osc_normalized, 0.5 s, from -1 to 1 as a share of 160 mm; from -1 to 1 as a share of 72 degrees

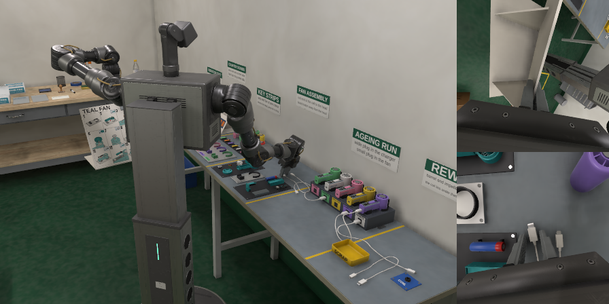R 597 -378 819, 20 28 -94, 81 -58 0, 28. L 333 416 1197, -31 -39 -87, -54 -67 50, 3. Base. Camera -1430 -696 1782, 88 28 -38, 30 -96 -1

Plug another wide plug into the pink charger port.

[0.000, -0.004, -0.034, 0.000, 0.000, 0.000, 0.99, 0.000, 0.000, 0.000, 0.000, 0.000, 0.000, 0.99, 0.000, 0.000, 0.000]
